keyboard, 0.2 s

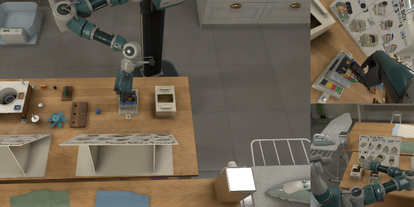R -128 1088 659, -34 94 -2, 3 -1 -100, 8, tips 14 31 124, 15 63 125, 7 45 63, -10 43 56, -22 41 51. Base. Camera 1172, 2 87 49, 100 -2 0

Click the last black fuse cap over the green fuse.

> thumb -1 -9 2 index -1 8 2
